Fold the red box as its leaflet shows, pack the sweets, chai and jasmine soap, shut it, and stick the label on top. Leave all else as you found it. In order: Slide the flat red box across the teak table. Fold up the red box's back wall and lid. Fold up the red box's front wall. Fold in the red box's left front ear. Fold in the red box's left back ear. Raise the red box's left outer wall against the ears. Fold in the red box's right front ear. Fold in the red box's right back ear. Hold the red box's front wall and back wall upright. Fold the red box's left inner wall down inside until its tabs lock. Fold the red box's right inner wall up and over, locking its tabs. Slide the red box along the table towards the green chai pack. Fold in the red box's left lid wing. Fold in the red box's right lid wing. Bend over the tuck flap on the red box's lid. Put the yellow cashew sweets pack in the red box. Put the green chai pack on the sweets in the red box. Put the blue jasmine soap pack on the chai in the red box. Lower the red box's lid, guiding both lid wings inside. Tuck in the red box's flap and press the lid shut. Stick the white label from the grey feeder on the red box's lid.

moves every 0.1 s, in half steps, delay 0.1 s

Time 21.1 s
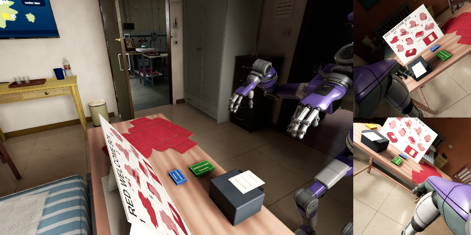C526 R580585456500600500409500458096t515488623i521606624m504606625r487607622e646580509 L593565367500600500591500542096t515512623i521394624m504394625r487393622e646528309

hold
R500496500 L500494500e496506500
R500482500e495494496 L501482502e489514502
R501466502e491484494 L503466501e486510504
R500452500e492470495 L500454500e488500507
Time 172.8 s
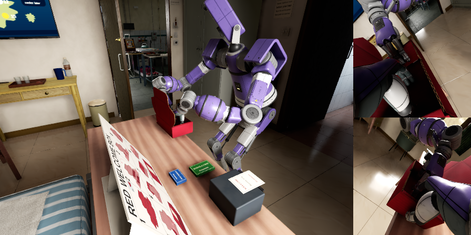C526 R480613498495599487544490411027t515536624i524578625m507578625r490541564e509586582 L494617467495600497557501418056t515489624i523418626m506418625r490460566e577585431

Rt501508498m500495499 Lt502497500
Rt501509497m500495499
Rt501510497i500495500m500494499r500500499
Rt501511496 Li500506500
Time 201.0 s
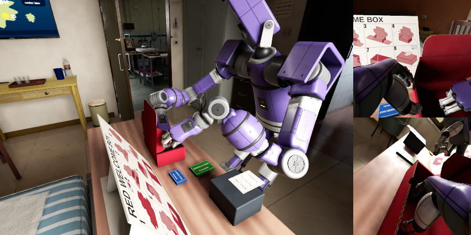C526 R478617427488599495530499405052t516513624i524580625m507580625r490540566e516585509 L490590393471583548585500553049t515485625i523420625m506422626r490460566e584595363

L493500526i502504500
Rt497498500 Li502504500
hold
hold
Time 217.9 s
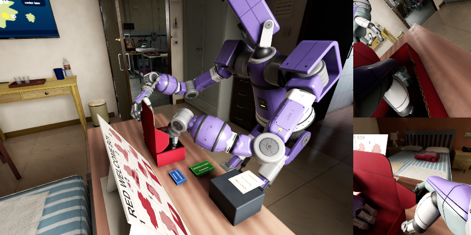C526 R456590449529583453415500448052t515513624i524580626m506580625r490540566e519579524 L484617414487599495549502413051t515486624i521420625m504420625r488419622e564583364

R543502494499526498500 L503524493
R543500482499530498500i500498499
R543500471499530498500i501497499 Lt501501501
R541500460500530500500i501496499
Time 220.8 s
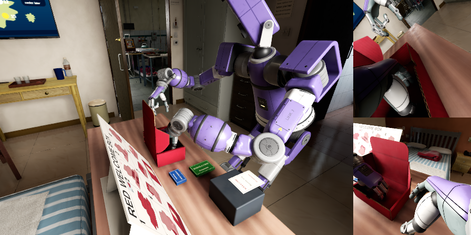C526 R473590463526589463419500441066t515506625i523589626m506586626r490538575e531573543 L484617414487599495549502413051t515486624i521420625m504420625r488419622e564583364

Ri498511498m498517499r498561540
Ri499507498m499509499r499550515
Ri500503499r500526500
Rr500512498 Li501501500
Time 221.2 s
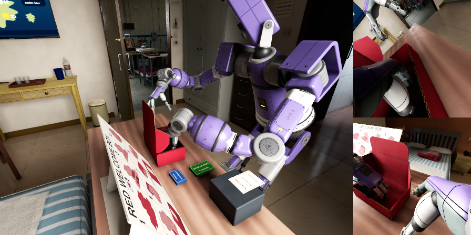C526 R473590463526589463419500441096t515489623i521603625m504606625r488598623e531573543 L484617414487599495549502413051t515486624i521420625m504420625r488419622e564583364

R499498498499500503500t500502501i500498501m500497500r500500499
R504488488498502515500t500507501i500491501m500491500r500491499
R510478478495504529500t500511501i500488501m500488500r500490499
R514472470492506536500t500507502i500498500m500499500r500497500 Lt501505501
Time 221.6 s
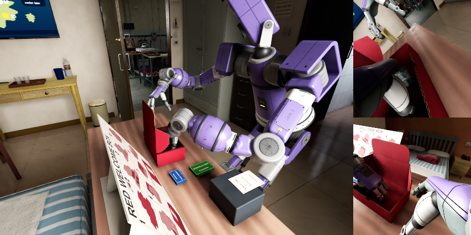C526 R474588461519590462419493442091t515492624i521598626m504599625r488597622e532573544 L484617414487599495549502413051t515486624i521420625m504420625r488419622e564583364

R512472471490506537500t501519503i500492501m500497500r500499500
R510472470491506539500t500499500i500497500m500496500r500498500
R509474469491508539500t500499498i500498499m500495500
R509474466491508539500t500492498
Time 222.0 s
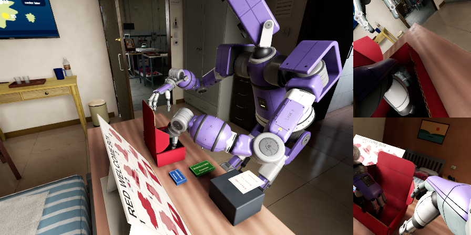C526 R476582455493590456422468447074t515503626i521591626m504594625r488594621e538578544 L484617414487599494549501413051t515486624i521420625m504420625r488419622e564583364

R509474461490510537500t500498499m500499500
R508474457490510537500t500505501i500495501m500497500
R508474453490512537500t501523500i500486500m500492499
R506474454492514536500t500501499i500501500m500501500
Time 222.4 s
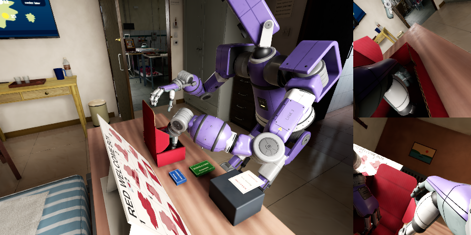C526 R477576447466581452430444455072t515503626i521589626m504591625r488593621e543588538 L484617414487599494549501413051t515486624i521420625m504420625r488419622e564583364

R505474452492514536500t500507499i500498500m500499500
R504474453490512537500t499489499i500508500m500504501
R503474451490512537500m500502500
R495476451489510535500 Lt500506501
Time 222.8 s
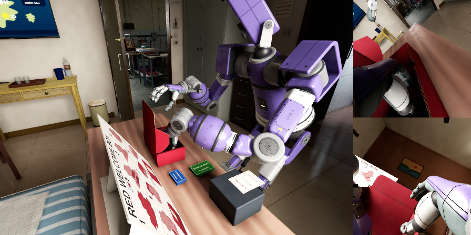C526 R477570437443566451444425466068t515507625i521589626m504591626r488593621e549600523 L484617414487599494549501413051t515486624i521420625m504420625r488419622e564583364

R483480447489508535500
R467490447487502532500
R454502449486496527500 Li500501501
R446514458489490521500 Lt501507500
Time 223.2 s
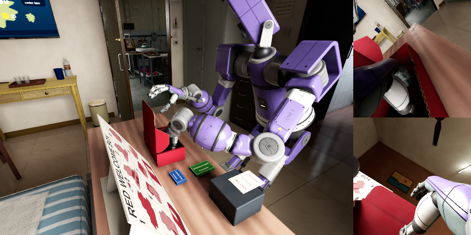C526 R473565427427545449462411475075t514502625i521592626m504592625r488593621e555607507 L484617414488599494549501413050t515486625i521420625m504420625r488419622e564583364

R448522474493488511500
R466524488
R486524497498496501500
R496524498498500504500 Lt501506500
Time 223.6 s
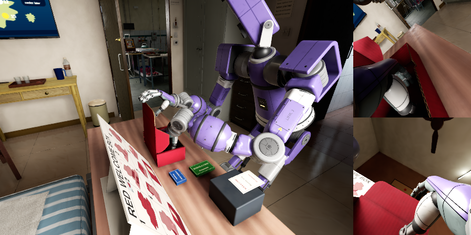C526 R464569422427537442471407477075t514502625i521592626m504592625r488593621e550607505 L484617414487599495549502413051t515487625i521421626m504420625r488419622e564583364

R493524497495500508500 Li501500500
R490522495490500514500 Li501499500
R486520492483500518500i500498500
R487520491482500521500 Li500499500
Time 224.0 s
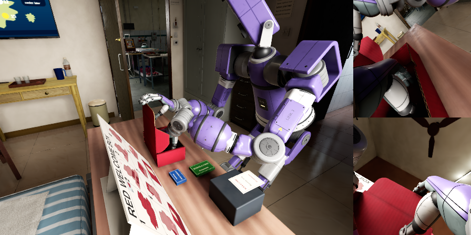C526 R463572421425528440478404482077t514502625i521596625m504592625r488593621e554608502 L484617414487599495549502413051t515486624i521421626m504420625r488419622e564583364

R490520492484500520500i500494500
R495522496488502515500i499492501
R499524498492502510500t501499500i499490501 Li501499500
R507524503500500500500i499488502
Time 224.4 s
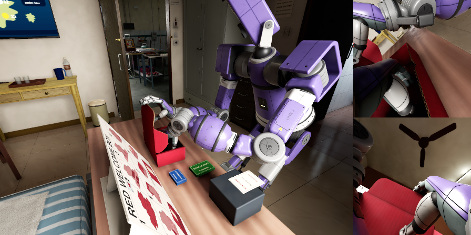C526 R463574420422511438491401493079t514502624i521600624m504592625r488594621e559610494 L484617414487599495549502413051t515486624i521420625m504420625r488419622e564583364

R511524507508500490500i500486502r500498500
R513524509512500485500i500483502r500496501
R513528509513500483500i500481502
R511532507513500483500i500479503r500495501
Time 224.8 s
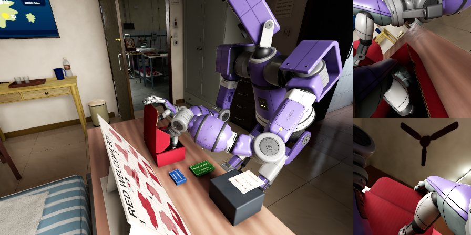C526 R466575422423517438487401489081t515501624i521601623m504594625r488596621e562610496 L484617414487599495549502413051t515486624i521420625m504420625r488419622e564583364

R510534505513500483500i499477503m500498500r500494501 Lt502507501
R508536505513502483500i499475503
R506540506513502483500i499473503m500497501r500493501
R505540504514500482500i499472502r499493501
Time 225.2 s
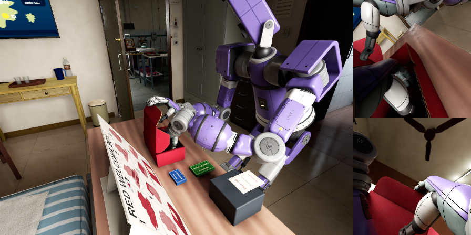C526 R470577424425527440479404483079t515501624i521598624m504593625r488593622e564610502 L484617414487599494549501413051t514486624i521420625m504420625r488419622e564583364

R508524505512500485500i499480500m500499500r499500500 Lt502507500
R505514504508500490500i500487500m500501500r500503500
Ri500493500 Lt502507500
Ri500497500m500501500
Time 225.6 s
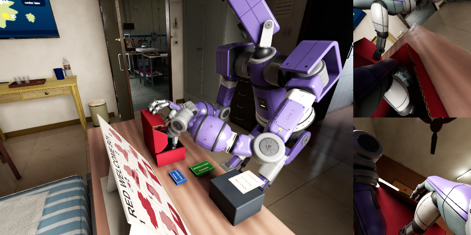C526 R472581425427536442472407477069t515501624i521580626m504592626r487592622e565609507 L484617414487599495549502413051t515486624i521420625m504420625r488419622e564583364

Ri499500500
Ri499502500
Ri499503500 Li499500500
Ri500503500
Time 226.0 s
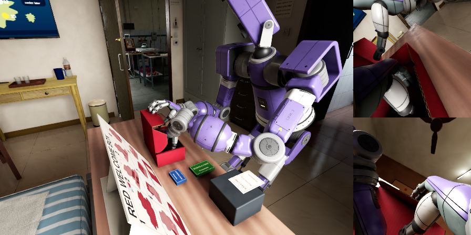C526 R472581425427537442471407477072t515501624i521585626m504592626r487592622e565609507 L484617414487599495549502413051t515486624i521420625m504420625r488419622e564583364

Ri500502500
Ri500501500
Lt503506501
Ri500499500
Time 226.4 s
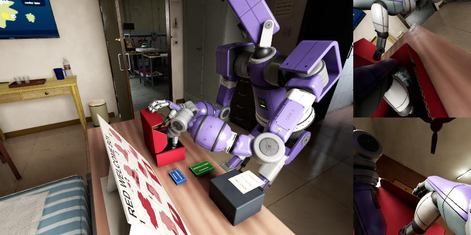C526 R472581425427537442471407477076t515501624i521591626m504592626r487592622e565609507 L484617414487599495549502413051t514486624i521420625m504420625r488419622e564583364

Li500499501
Ri500498500
Ri500499500r500501499
R491488494500506500500t500506500i500501500r500495499 Li501499500
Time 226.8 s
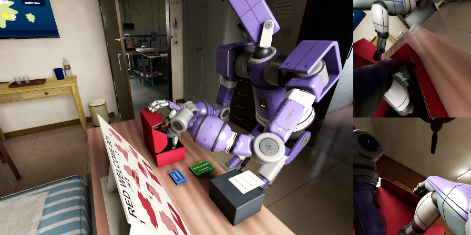C526 R472581425427537442471407477077t515501624i521593625m504593626r487592622e565609507 L484617414487599495549502413051t515486624i521420626m504420625r488419622e564583364

R483462487498512504500t500511500r500489500 Lt504506500
R485438491500514500500t500506501i500495501m500498500r500496500 L501516494
R498422504505510492500t501519499i500485500m500492499r500497500 L500502500
R495428527512504481500t502534493i500475498m500486498r500495500 L500468504
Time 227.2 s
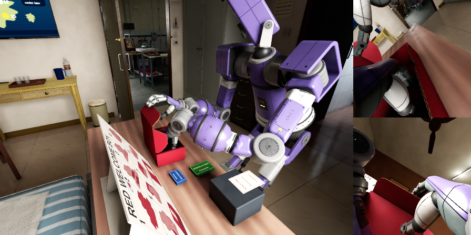C526 R470572424423536447470407479066t515510625i521590626m504591626r487585622e563610500 L484617414488599495549501413052t516487624i522420625m504420625r488419622e564583364

R475446551518500472500t503543487i499472496m500483498r500493500 L501424509
R456464565523498469500t499487501i500506500m500499501r500498500 L507400500500498500500t498493500i499504500m500502500
R451474569525498468500t498478505i500509501m500501501 L522408486502494499500t498481498i499509499m500505499
R453488565524492473500t498473505i501511501m500502501r500499500 L534430464503486501500t497497500i500501500m499500500
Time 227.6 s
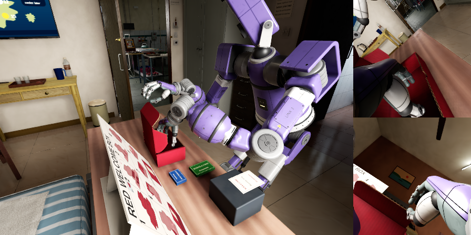C526 R464563435432557454453418468030t516532622i520574625m504579625r487581622e545603512 L485602414488599494550501413051t517487624i521422626m504421625r488419622e561579362

R456502561522486479500t499488501i500504500m500501500r500501500 L544448446504480502500t498503500i500496500m500498500
R459518552521476485500 L553468429504476502500
R464530537520470490500i500502500r500501500 L558482419506472501500m500499500
R470540516518466496500 L561492410506468501500
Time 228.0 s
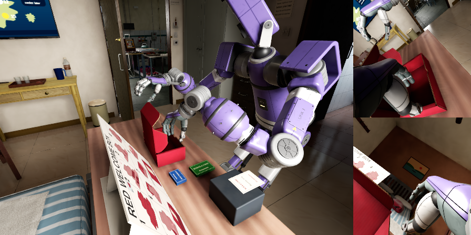C526 R456565447447573457448432449052t515513624i521581625m504581625r487582622e531585531 L494592402487599495562504422050t515486624i521420625m504420625r488419622e569577353

R478544495517464497500 L560496411504466500500
R484546475517464497500 L559498409502466499500
R487546456516464495500 L559498409501468497500
R494536457512472497500 L560498408501468497500
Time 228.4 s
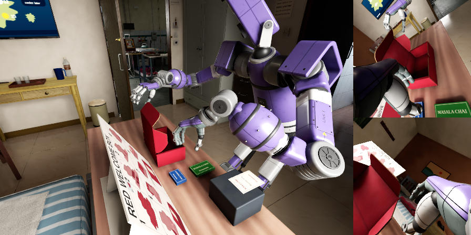C526 R452574445460580455462441429053t515513624i521581625m504581625r487582622e525569541 L507591383488599495579507439051t515486624i521420625m504420625r488419622e587578342

R500516477506486499500 L559500409501468497500
L560500411501468497500
L560498408501466497500
R502500499 L557498410501468497500
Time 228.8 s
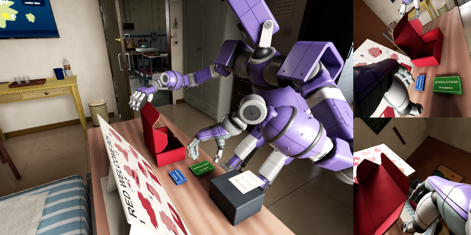C526 R451577440465582455468444423053t515513624i521581625m504581625r487582622e520568537 L519590365490599493591506459051t515486624i521420625m504420625r488419622e607573334

L559498406501468497500
L550500407499468498500
L539504407499468498500
L520510405501466497500
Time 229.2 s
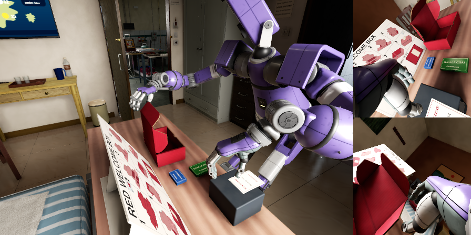C526 R452577440465582455468444424053t515513624i521581625m504581625r487582622e520568537 L531590345493599492598505482051t515486624i521420625m504420625r488419622e626562331

L503514404501466497500
L484520399501466497500
L469524401499468498500
L459526401499468498500
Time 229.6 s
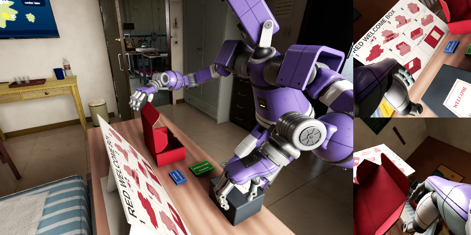C526 R452577440465582455468444424053t515513624i521581625m504581625r487582622e520568537 L530593325497600492600503506051t515486624i521420625m504420625r488419622e630559330

L457526402499468498500
L458528399499468498500
L458528399499468498500
L456526400499468498500
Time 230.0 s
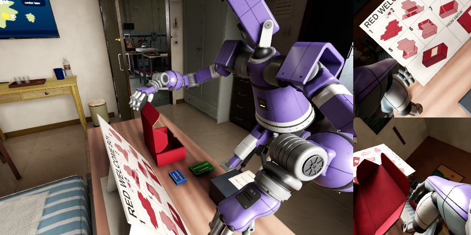C526 R452577440465582455468444423053t515513624i521581625m504581625r487582622e520568537 L522599304500600492596502528051t515486624i521420625m504420625r488419622e618566331

L455526401498468497500
L455526398498466497500
L455526398499466498500
L465520425497476499500
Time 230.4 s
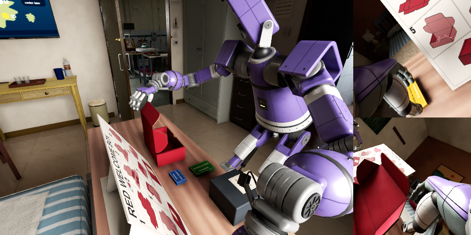C526 R452577440465582455468444423053t515513624i521581625m504581625r487582622e520568537 L514604283505600493586499550051t515486624i521420625m504420625r488419622e600568333

L480508465
hold
L498498501498500501500
hold
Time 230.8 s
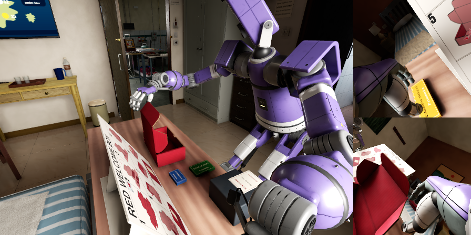C526 R452577440465582455468444424053t515513624i521581625m504581625r487582622e520568537 L510606276505600493583500557051t515486624i521420625m504420625r488419622e589565334

Lt500502501i500496500m500499500
Lt500515501i500482498m500489500r500496500
Lt500532495i500469493m500474496r500481498
Lt500541485i500463486m500459487r500467493
Lt500533483i500469484m500463484r500461485
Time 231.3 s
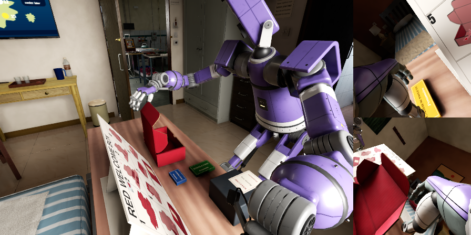C526 R452577440465582455468444424053t515513624i521581625m504581625r487582622e520568537 L510606276505600493582500557083t515502625i521402623m504408625r488412621e589565334

Lt499518487r500473488
Lt500507493m500490494r500486492
Lr500493495
L500502500t501500500m500500501r500498499
